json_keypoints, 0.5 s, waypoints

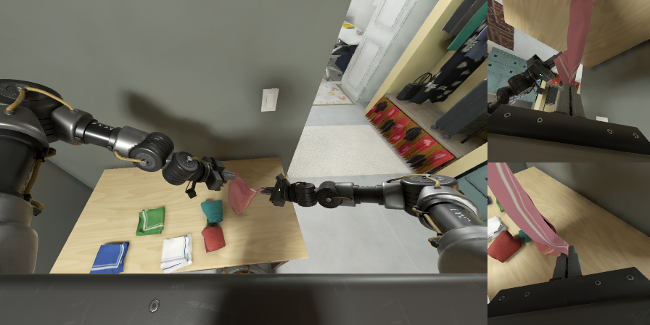R 488 -91 948, 40 69 -61, 90 -43 11, 2. L 457 45 1119, 34 -62 -71, 88 48 0, 2. Base. Head 0 52. Camera 125 0 1628, 61 0 -79, 0 -100 0
{"right": {"points": [440.2, -172.7, 1020.7, 478.7, -85.8, 946.7, 498.2, -95.2, 949.1]}, "left": {"points": [416.6, 119.0, 1203.9, 467.0, 49.9, 1119.1, 447.9, 39.5, 1119.0]}, "base": [0.0, 0.0, 0.000], "head": [0.000, 0.909]}

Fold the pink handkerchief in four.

{"right": {"points": [456.4, -203.1, 1085.9, 475.7, -133.7, 989.4, 495.2, -138.7, 991.9]}, "left": {"points": [424.4, 123.9, 1196.5, 464.0, 48.2, 1111.7, 445.3, 41.1, 1111.6]}}
